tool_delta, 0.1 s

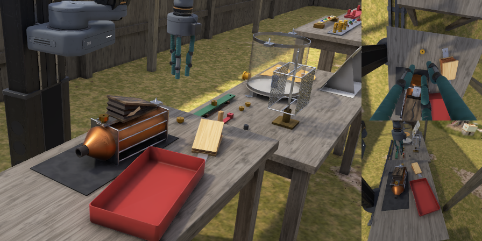R 24 442 1411, 1 100 0, 96 -1 30, 40. Base. Camera 638, 3 40 91, 100 -6 0

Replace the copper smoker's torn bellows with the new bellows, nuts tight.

R473465473501501535500 B500500500
